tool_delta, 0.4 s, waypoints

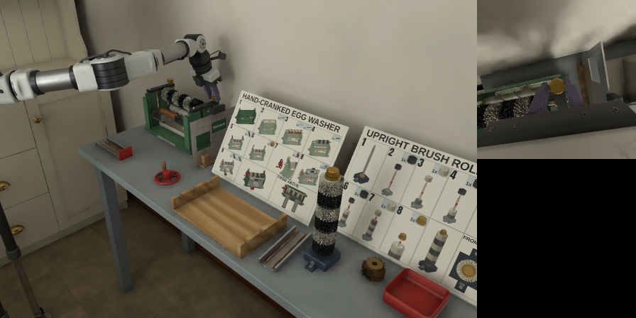R -96 558 1461, 25 94 23, 70 -1 -72, 32. Base. Camera 1529, 0 49 87, 100 0 0

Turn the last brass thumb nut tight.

R506508502499500499499 B500500500
